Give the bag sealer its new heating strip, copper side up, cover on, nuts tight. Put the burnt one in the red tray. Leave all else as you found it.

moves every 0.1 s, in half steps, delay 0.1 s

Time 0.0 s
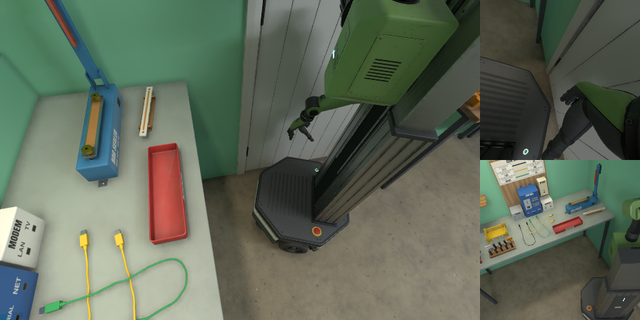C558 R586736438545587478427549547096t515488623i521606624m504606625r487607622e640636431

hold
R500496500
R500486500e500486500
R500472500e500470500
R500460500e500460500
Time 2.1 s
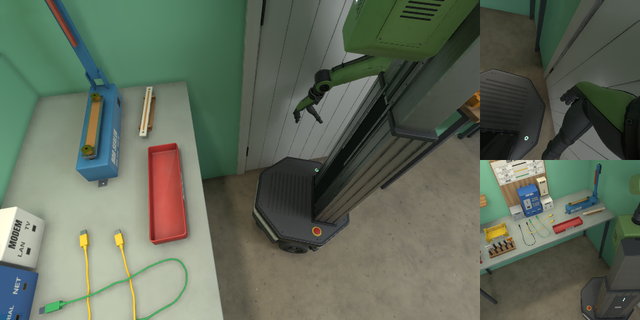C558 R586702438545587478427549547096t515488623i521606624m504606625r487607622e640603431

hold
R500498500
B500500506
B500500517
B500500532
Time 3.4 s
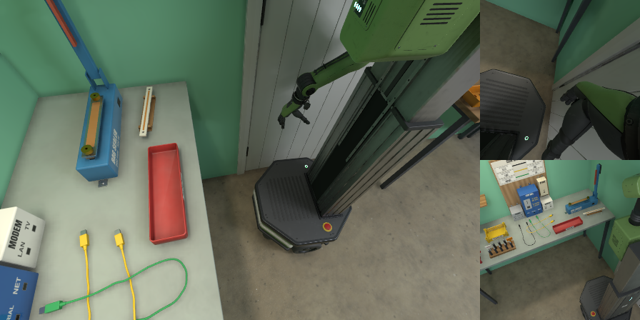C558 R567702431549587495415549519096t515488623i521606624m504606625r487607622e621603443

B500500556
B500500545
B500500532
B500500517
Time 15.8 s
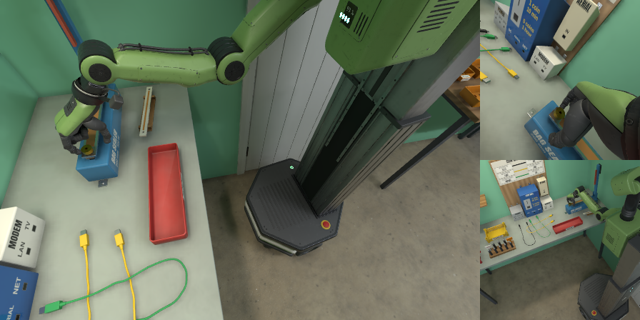C558 R410623336499600503415500447034t515514624i515584626m506543574r490540566e493590381

R519500491497500500500
R521500497499500498500i500495500
R524500506499500498500i500495500
R521500511
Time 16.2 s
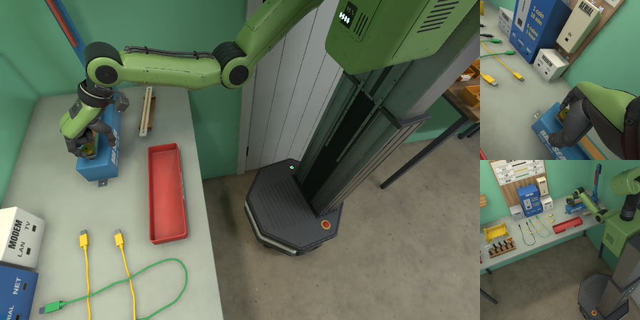C558 R413623335499600501415500447034t515514624i515583625m506543574r490540566e496593380

R516502518i500493500
R511500522503500500500i500493500
R501500526504500502500
R494500527
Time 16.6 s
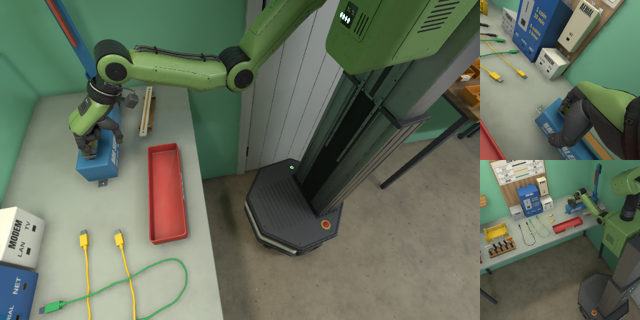C558 R417623338499600502415500447031t515514624i516577626m506543574r490540566e499596381

R486502523504502502500
R482500519504500502500i499502500
R478500511503500503500i499504500
R476500503503500503500i498506500
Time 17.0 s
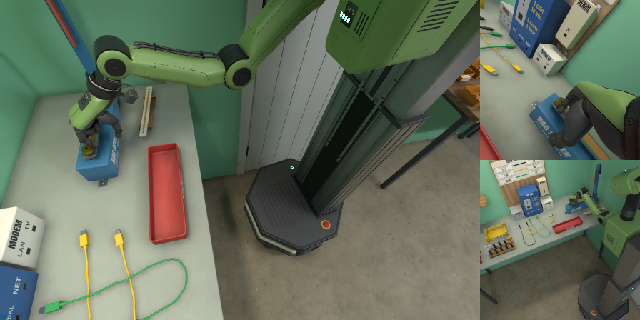C558 R414623342497600505415500447029t515514624i516572625m506543574r490540566e498597384

R475502496i499508500
R478502490500500500500i499510500
R484502482i500511500
R489500475499500498500i500509500
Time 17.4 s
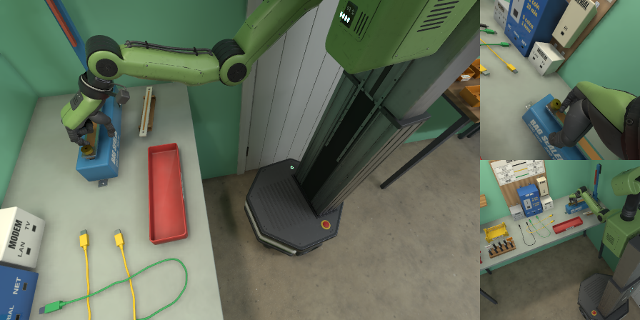C558 R410624342497600505415500447031t515514624i514577625m506543574r490540566e495593384

R496498474496500498500i501505501
R504498475496500498500
R511498479496500498500i500497500
R517500485i500495500
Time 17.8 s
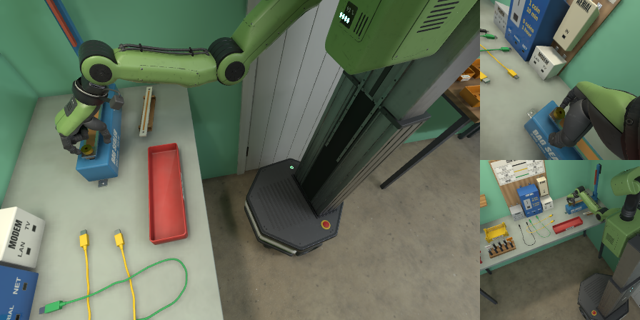C558 R409623336498600503415500447035t515514624i515585626m506543574r490540566e494591381

R519502491497500497500
R521500497i501496500
R522500504499500498500i501494500
R521500511
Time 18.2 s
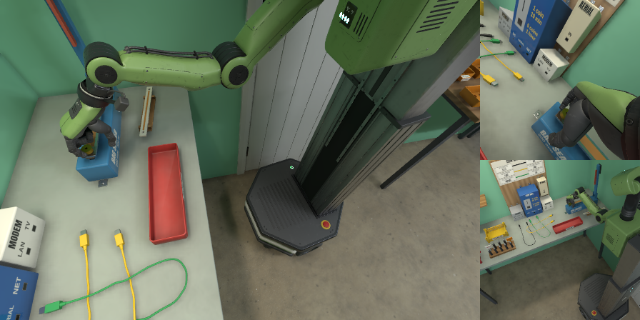C558 R414624335500600501415500447034t515514624i515582625m506543574r490540566e496593380

R516500518501500502500i500494500
R511500522
R501498526504500502500i499496499
R493500525504500502500
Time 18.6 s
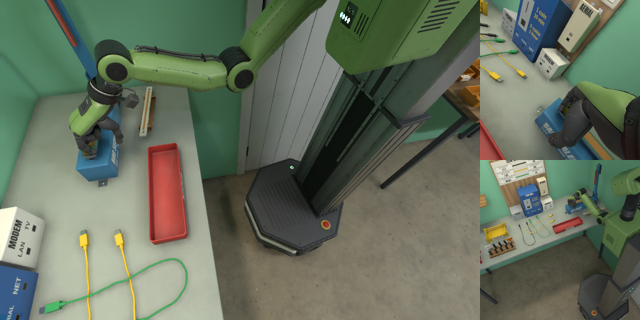C558 R417623338499600502415500447031t515514624i517578626m506543574r490540566e499597381

R486500523504502502500i498499499
R480500520504502502500i498502500
R476500513i498504501
R474500507503500503500i498506501
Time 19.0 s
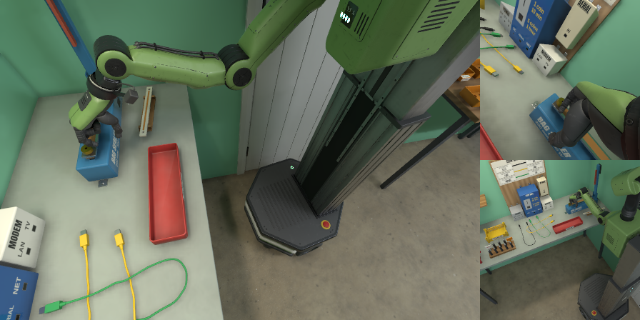C558 R415623342498600505415500447029t515514624i515573624m506543574r490540566e498597384

R475502498i498508501
R475502490i499509501
R481500482499500498500i499510501
R487500476i500509500
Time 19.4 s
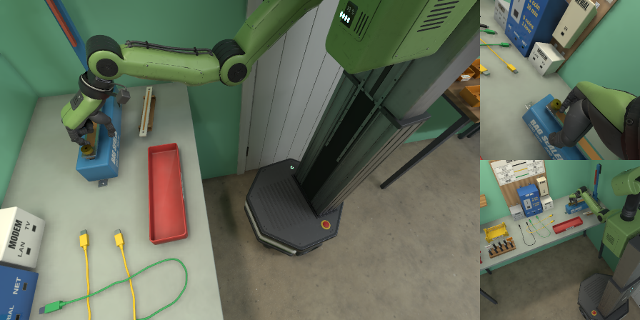C558 R410623342497600505415500447030t515514624i514577625m506543574r490540566e495594383

R496500474496500498500i501506500
R504500475496500498500
R510498481496500498500i501497500
R515498487i501495500
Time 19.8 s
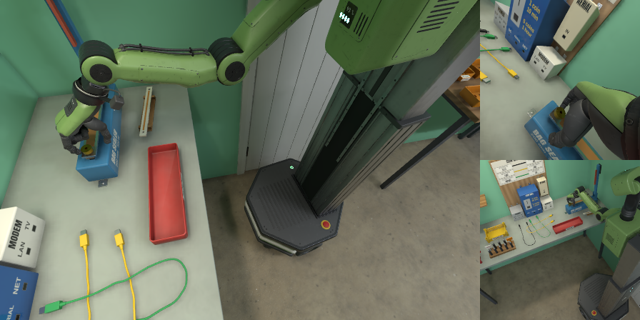C558 R410624336498600503415500447035t515514624i514585626m506543574r490540566e494591381

R519500491497500497500
R521500497i501495500
R524500503499500498500
R521498511i500495499
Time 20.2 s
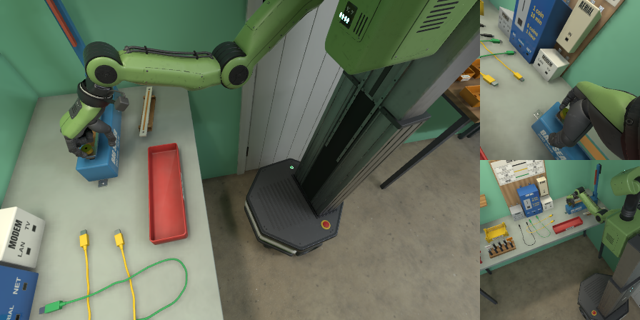C558 R414624335500600501415500447034t515514624i515582626m506543574r490540566e496593380

R516500518501500502500i499494499
R508500522
R501500523504500502500i499498500
R493500525
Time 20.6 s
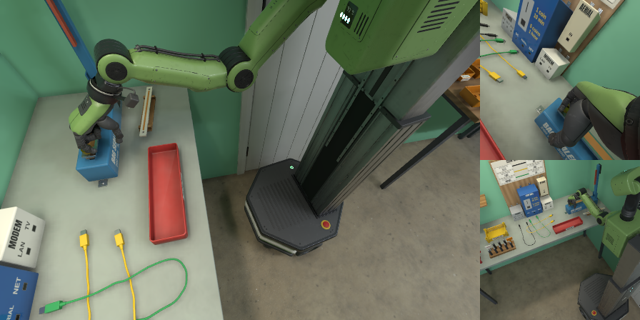C558 R417623338499600502415500447031t515514624i516577625m506543574r490540566e499597382

R486500523504502502500i499501500
R482500519503502503500
R477500510503500503500i499504500
R476500503i499506501
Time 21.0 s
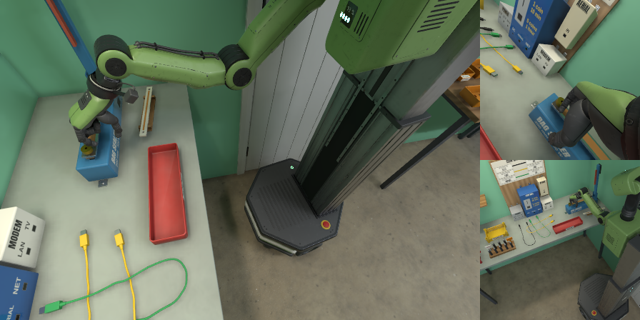C558 R414623342497600504415500447029t515514624i515573625m506543574r490540566e498597384

R475500496i498508501
R477502489500500500500i499510501
R481502482i499510501
R490502477499500498500i500509500
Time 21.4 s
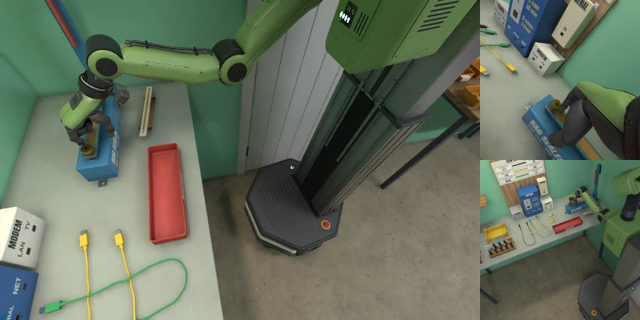C558 R410623342497600505415500447031t515514624i514578625m506543574r490540566e495593383

R499500474497500497500i501505500
R503498479i501499500
R502498487497500500500i501496500
Ri501495500
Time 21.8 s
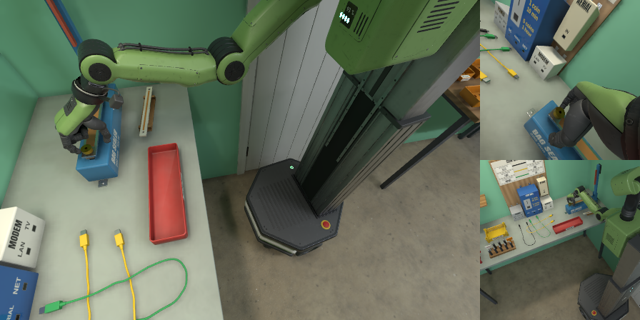C558 R409623337498600504415500447034t515514624i514584626m506543574r490540566e493590381

hold
R502500499i500496500
Ri500496500
hold
R506500498
R512500492499500498500i501495499
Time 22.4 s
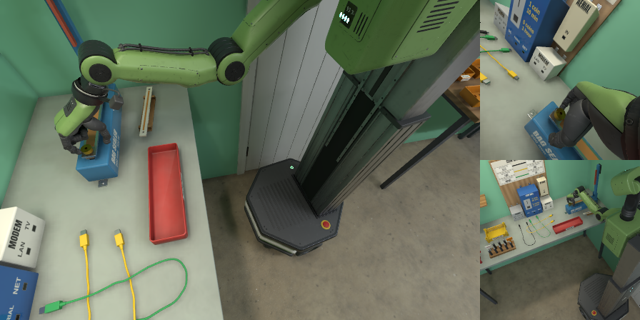C558 R409623336498600503415500447033t515514624i514581626m506543574r490540566e494591381

R519500491497500497500
R522500494
R524500500499500498500i501493500
R524500509i500492500
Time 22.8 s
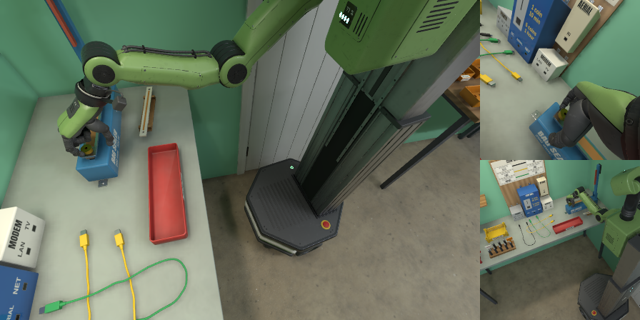C558 R412623335499600502415500447034t515514624i515583625m506543574r490540566e496592380

R519500515i500492500
R513500521501500502500i500493500
R504498523
R499500523504500502500i499499500
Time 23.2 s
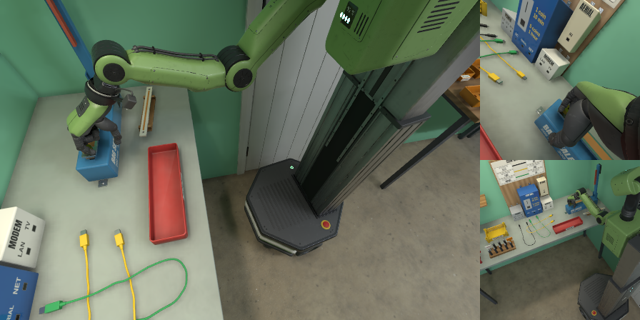C558 R416623337499600502415500447030t515514624i516575625m506543574r490540566e499596381

R492500521504500502500i499501500
R486500518504500502500i498503500
R481500512i499505500
R478500506501500502500i499506500
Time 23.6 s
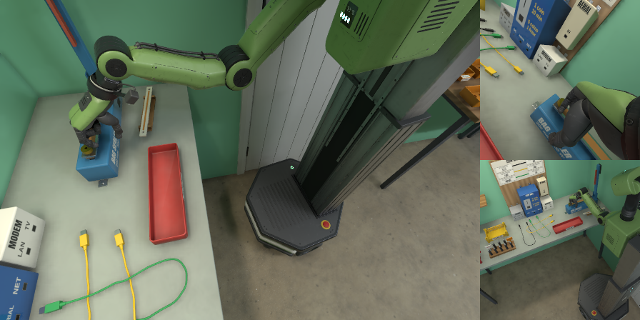C558 R415623341497600504415500447028t515514624i516573625m506543574r490540566e498597383

R477500501501500502500i499508500
R478502493i499510501
R481502485i499512501
R486502478499500498500i499512501
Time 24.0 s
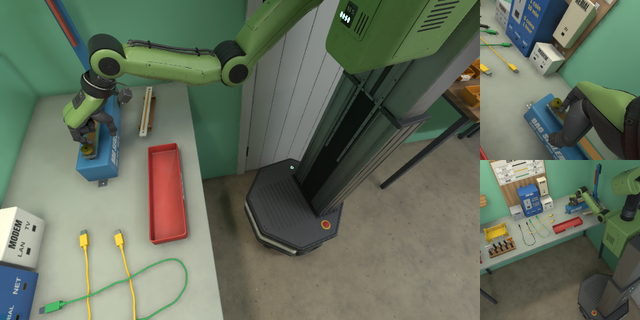C558 R411623342496600506415500447029t515514624i515573625m506543574r490540566e495594384

R493500474497500497500i500509500
R502500475496500498500i501504500
R508498479496500498500i501497500
R512498484496500498500i501495500
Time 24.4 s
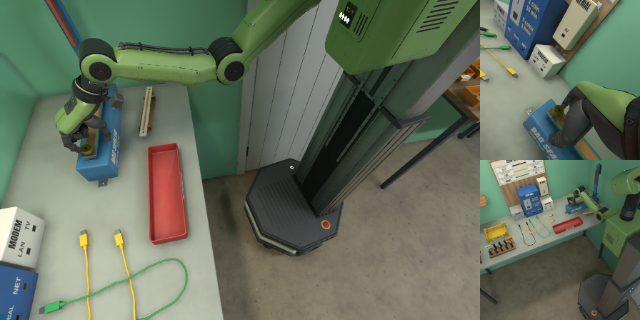C558 R409623338498600504415500447035t515514624i514585625m506543574r490540566e494591381

R516500488i500495500
R520502493499500498500i500495500
R523500499499500498500i501494500
R524500506i501492500
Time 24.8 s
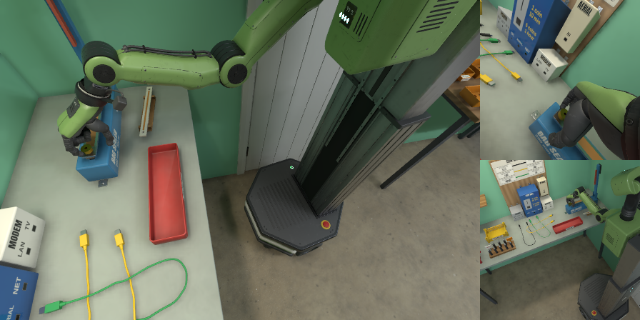C558 R412623335499600501415500447035t515514624i514584625m506543574r490540566e496592380

R520500514i501491500
R514502519
R505500524503500500500i499493499
R498500525504500502500i499497499
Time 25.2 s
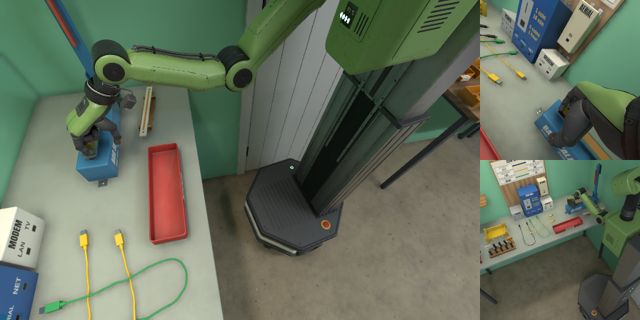C558 R416623337499600501415500447031t515514624i516577626m506543574r490540566e499596381

R490500525504500502500i498499499
R486502520504502502500i499502500
R482500513i499504500
R477502507503500503500i499506501
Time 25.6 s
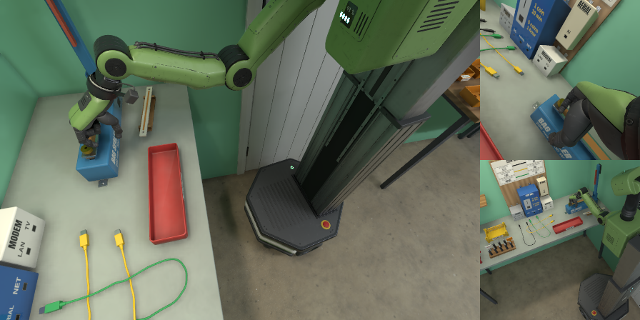C558 R415623341498600504415500447028t515514624i515572624m506543574r490540566e498597383

R476502500i499508501
R478502493i499510501
R481502485i499511501
R486502478499500498500i500512501
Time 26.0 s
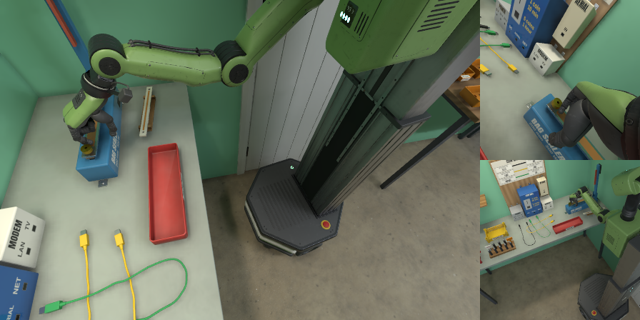C558 R411623342496600505415500447029t515514624i515573625m506543574r490540566e496594384

R493500474497500497500
R503500473i501504500
R508500479496500498500i501498500
R512498484496500498500i501495500
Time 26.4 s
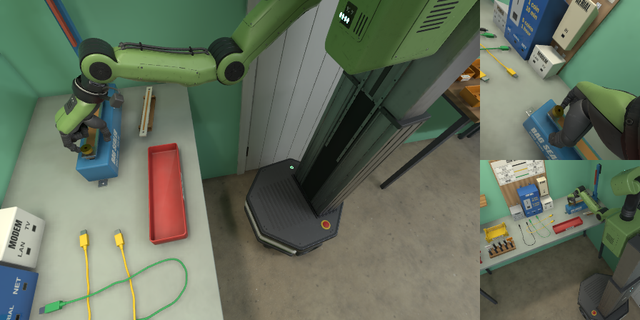C558 R409623338498600504415500447035t515514624i514585626m506543574r490540566e494591381

R516498488
R519500494499500498500i500495500
R523502501499500498500
R522500507i500494499
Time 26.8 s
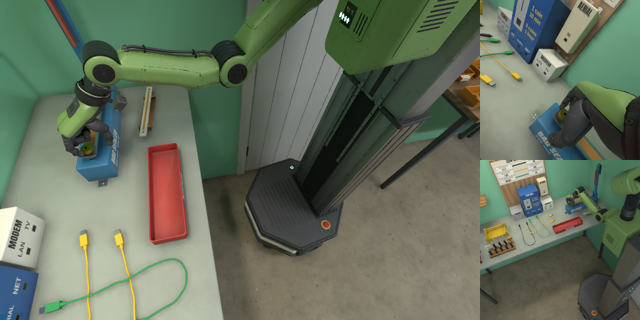C558 R412623335499600502415500447034t515514624i515583626m506543574r490540566e496592380

R518500514i500494499
R513500521i499493499
R504500523503500500500i499495500
R497500524504500502500
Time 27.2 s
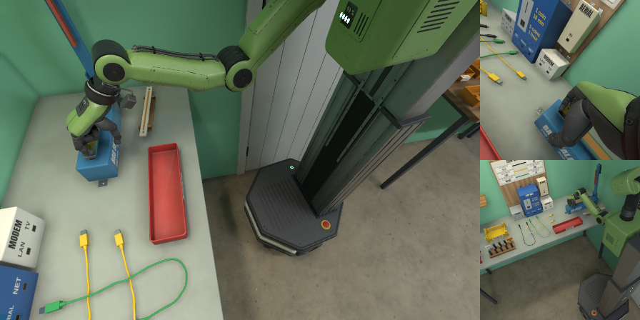C558 R416623337499600501415500447032t515514624i516579625m506543574r490540566e499596381

R490500525
R484500522503502503500i498502500
R478500517503500503500i498504500
R474500510504500502500i498506500
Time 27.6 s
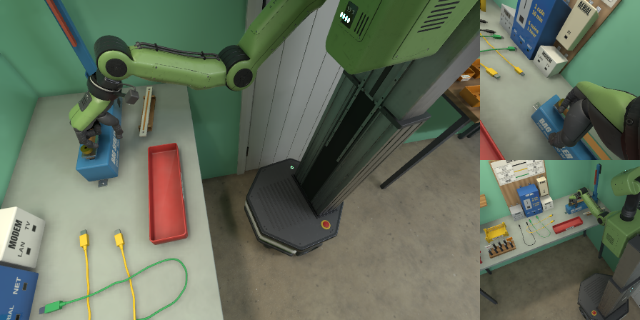C558 R416623341498600504415500447029t515514624i516573625m506543574r490540566e499597383

R474500501i499508501
R476502494i499510501
R480502486i499512501
R484502479499500498500i500511500
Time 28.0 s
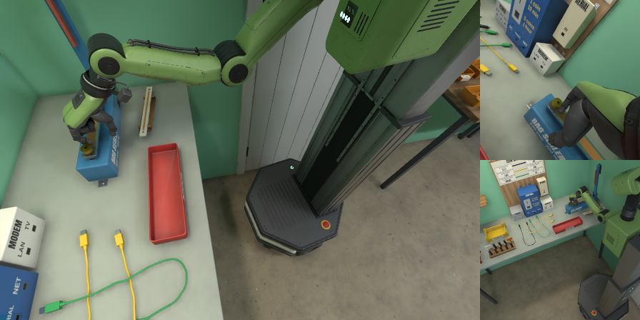C558 R411623342497600505415500447029t515514624i514573625m506543574r490540566e495594384

R493500474497500500500i501509500
R500498473496500498500i502504500
R504498483i501498500
Ri500495500
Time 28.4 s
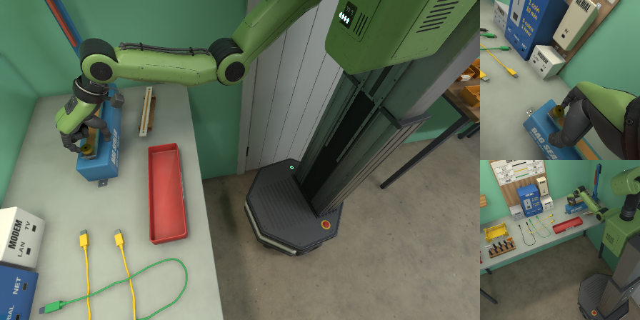C558 R409623337498600504415500447035t515514624i514586625m506543574r490540566e494591381

Ri500495500
Ri500495500
Ri500495500
R505500496i500495500
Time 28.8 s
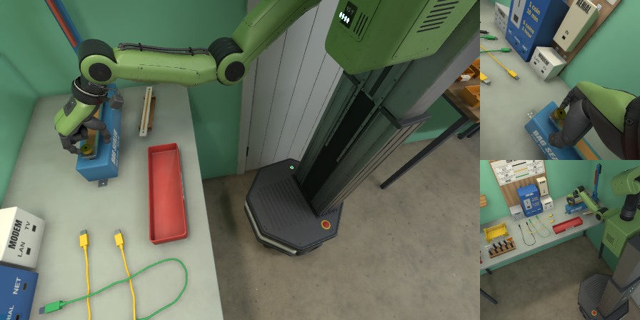C558 R409623337498600503415500447034t515514624i515583625m506543574r490540566e494591381

R512500492499500498500i500494500
R517500493497500497500i501494500
R522500494i501493500
R524500500499500498500
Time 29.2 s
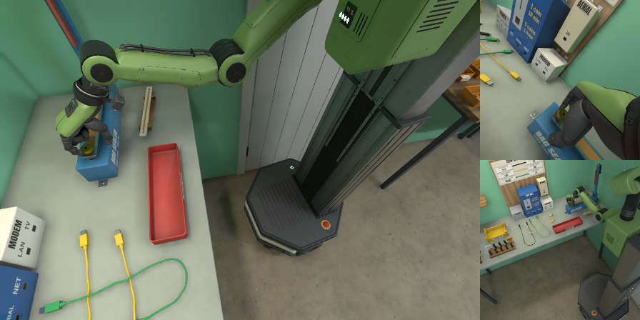C558 R411623335499600502415500447034t515514624i514583625m506543574r490540566e495591380

R524500509i501491499
R519500515
R513500521i500492499
R504500523501500502500
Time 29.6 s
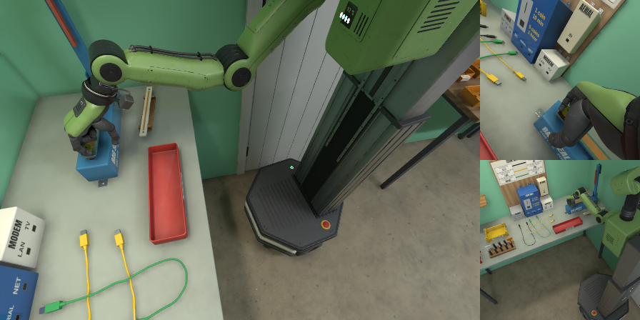C558 R416623336499600501415500447031t515514624i516577625m506543574r490540566e498595381

R499500523503500503500i499500500
R493500519504500502500i499502501
R488500516504500502500i499504501
R481500512i499505501
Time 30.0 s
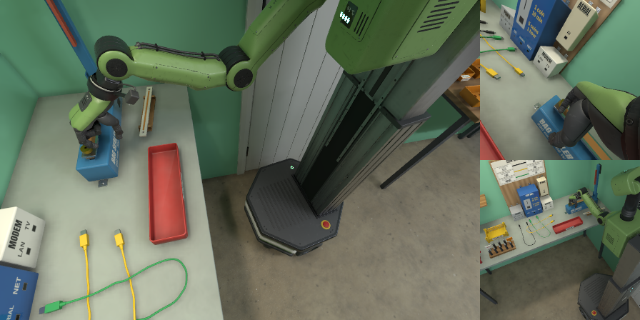C558 R416623341498600503415500447029t515514624i516573625m506543574r490540566e499597383

R477502507501500502500i499507500
R476502500501500502500i499509500
R478502493i499511500
R481502485i499513501
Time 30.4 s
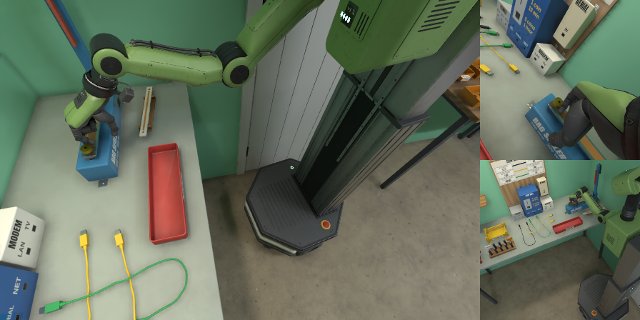C558 R412623343496600505415500447028t515514624i515571625m506543574r490540566e496595384

R487502479499500498500i500508500
R496498477497500497500
R503498479497500497500i500498500
R507500481496500498500i500495500
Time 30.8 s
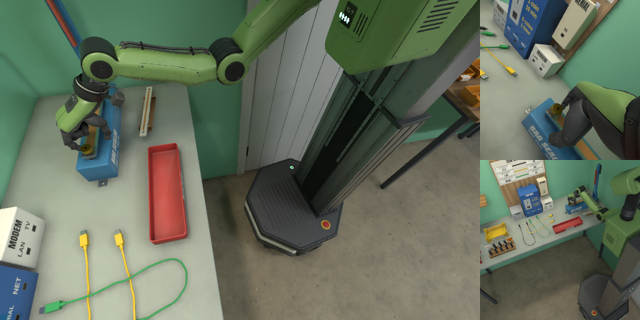C558 R409623339498600505415500447035t515514624i514585625m506543574r490540566e494591382

R511500482496500498500i501495500
R502500487i501495500
R482498495501500502500i501495500
R472498495
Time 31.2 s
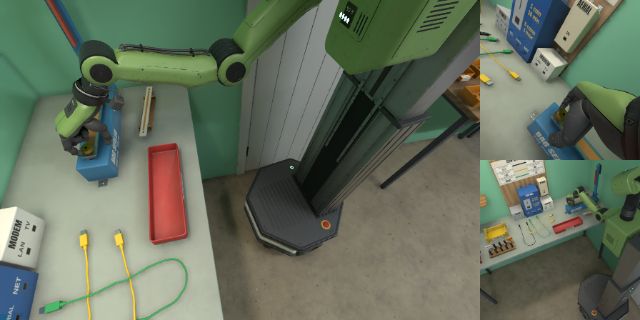C558 R410623335499600502415500447033t515514624i515581625m506543574r490540566e494590380

R478500496i500499500
R488500495i500501500
hold
hold
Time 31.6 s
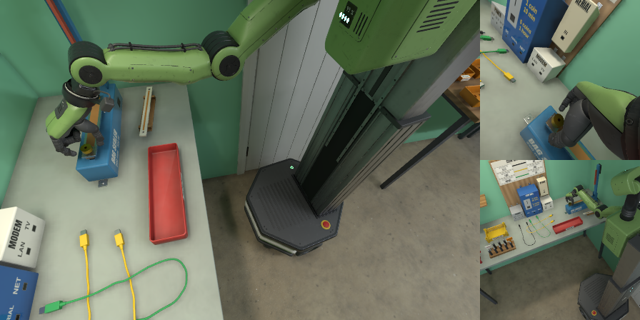C558 R405623334498600503415500447031t515514624i515578625m506543574r490540566e490586379

hold
hold
Rt501505500i500495500
hold
Rt500505500i500495500
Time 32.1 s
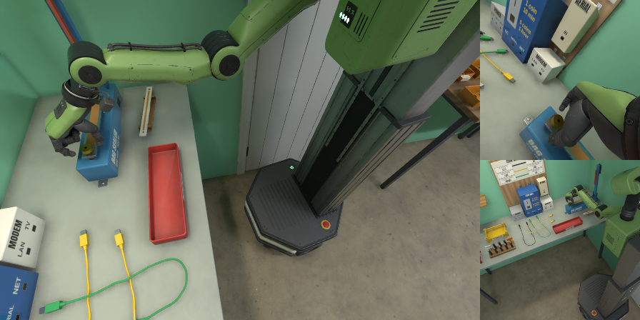C558 R405623334498600503415500447030t515515624i515578625m506543574r490540566e490586379

Rt500504500i500496500
Rt500504500i500496500
Ri500496500
Rt500504500i500496500
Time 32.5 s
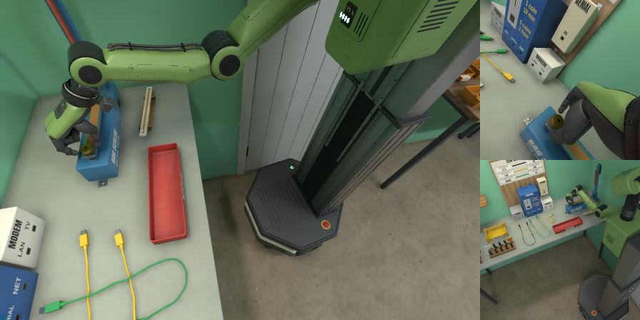C558 R405623334498600503415500447022t515521624i515572625m506543574r490540566e490586379

Rt500504500i500496500
Rt500504500i500496500
Rt500504500i500496500
Rt500504500i500496500
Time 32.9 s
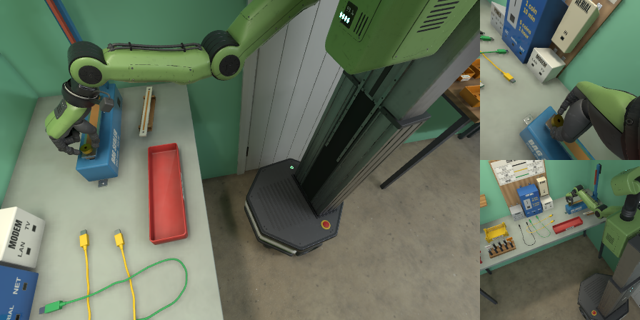C558 R406623334498600503415500447015t515525624i516568625m506543574r490540566e490586379

Rt500504500i500496500
Rt499500500i500499500
Rt500505498i500494498r500500499
Rt501511497i501489497m500500497r500500497
